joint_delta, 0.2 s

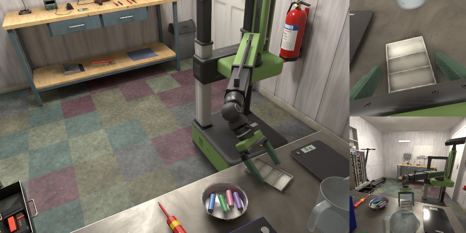R joints 43 184 42 -71 109, 736 -421 747, 68 24 -70, 34 -94 0, 110. Torso joints 425. Camera 1243 -987 1502, -76 31 -58, 42 91 -6

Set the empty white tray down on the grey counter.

R523488600509454500
